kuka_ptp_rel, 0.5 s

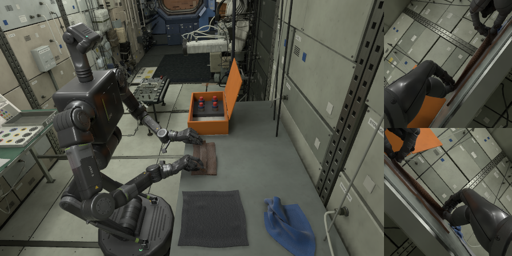R joints 18 35 -66 102 -78 -54 95, 475 -108 31, 88 -2 -47, 45 30 84, 0, tips 17 42 122, 24 58 125, 6 56 125, -10 43 56, -22 42 51. L joints 7 30 -49 103 -87 -37 91, 472 96 31, 88 -2 -47, -43 39 -82, 0, tips 15 -37 125, 25 -49 125, 8 -49 126, -10 -43 56, -22 -42 51. Torso joints 320. Base. Camera 531 -920 797, -8 83 -55, 100 5 -7

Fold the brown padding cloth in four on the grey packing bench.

R: PTP_REL {A1 -0.38, A2 0.19, A3 -0.03, A4 0.45, A5 -0.19, A6 -0.23, A7 -0.12}
R: GRIP(0.0)
L: PTP_REL {A1 -0.51, A2 0.28, A3 -0.01, A4 0.63, A5 -0.05, A6 -0.24, A7 -0.19}
